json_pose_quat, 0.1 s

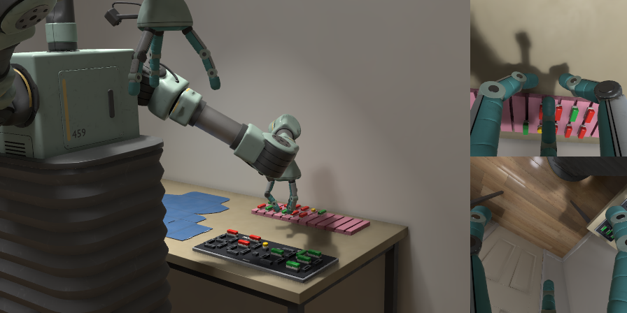R 382 -65 507, 0 0 -100, 0 100 0, 142, tips 0 -82 147, 71 41 147, -71 41 147. L 194 635 68, 0 -1 -100, -86 -52 1, 30, tips 0 23 147, 20 -12 147, -20 -11 146. Base. Camera 1074 -831 590, -57 79 -21, 81 58 -3
{"right": {"position": [0.382, -0.065, 0.507], "rotation": [0.001, 0.000, -1.000, 0.001], "gripper": 0.142, "thumb": [0.000, -0.082, 0.147], "index": [0.071, 0.041, 0.147], "middle": [-0.071, 0.041, 0.147]}, "left": {"position": [0.194, 0.635, 0.068], "rotation": [0.005, 0.870, -0.492, 0.002], "gripper": 0.030, "thumb": [0.000, 0.023, 0.147], "index": [0.020, -0.012, 0.147], "middle": [-0.020, -0.011, 0.146]}, "base": [0.000, 0.000, 0.000]}

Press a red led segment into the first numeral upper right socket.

{"left": {"position": [0.157, 0.707, 0.068], "rotation": [0.001, 0.788, -0.615, 0.000], "thumb": [0.000, 0.024, 0.147], "middle": [-0.019, -0.012, 0.147]}}
